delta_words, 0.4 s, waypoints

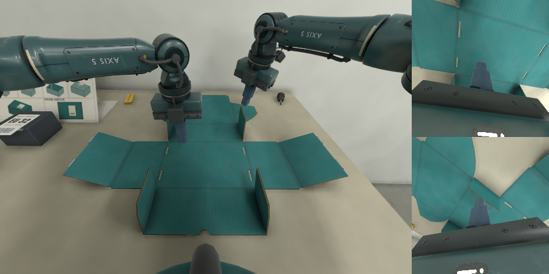R 131 253 503, -11 98 16, 73 19 -66, 0. L -63 285 351, 3 100 1, 100 -3 -1, 0. Base. Head 0 39. Camera 383, 0 63 78, 100 0 0

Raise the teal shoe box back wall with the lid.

R left 4 down 11 away 42 tipaway 3 cw 29 tipleft 4 L right 41 down 42 near 46 tipleft 1 B500500500
